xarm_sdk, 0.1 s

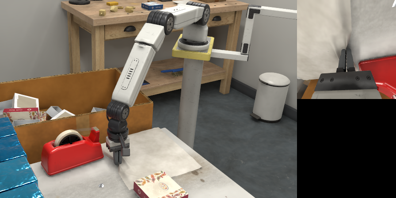R 655 -168 763, 0 1 -100, 63 -78 -1, 2. Camera 1634 124 1497, -88 -18 -44, -22 97 5
arm.set_servo_cartesian([655.0, -168.3, 763.2, -179.7, -0.3, 38.7])
arm.set_gripper_position(24)

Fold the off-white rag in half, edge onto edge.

arm.set_servo_cartesian([648.5, -162.9, 767.2, -179.2, -0.1, 38.8])
arm.set_gripper_position(21)
